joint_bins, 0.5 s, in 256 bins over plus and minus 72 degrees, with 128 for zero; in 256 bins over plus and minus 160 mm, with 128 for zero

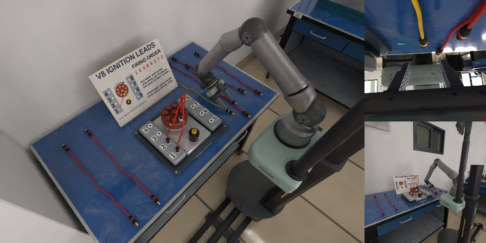R joints -6 50 2 101 -2 84 1, 376 38 867, -81 -12 -57, 15 -99 0, 56. Torso joints 526. Base. Camera 12 725 1768, 41 -39 -82, -69 -72 0

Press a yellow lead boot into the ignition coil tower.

128 134 128 132 128 117 128 60 128 128 128 128
